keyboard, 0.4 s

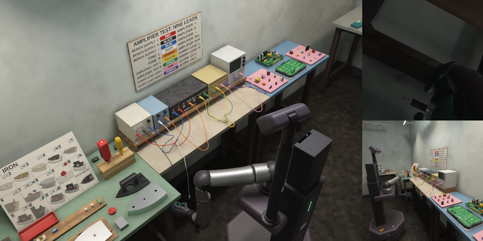R -125 1676 1174, -16 24 96, -99 -2 -16, 20, tips 16 22 106, 17 72 108, 7 43 74, -10 40 65, -22 39 60. Base. Camera 2113, -4 65 76, 100 6 0

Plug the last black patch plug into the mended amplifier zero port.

> d1 r2 s10 ring 0 0 1
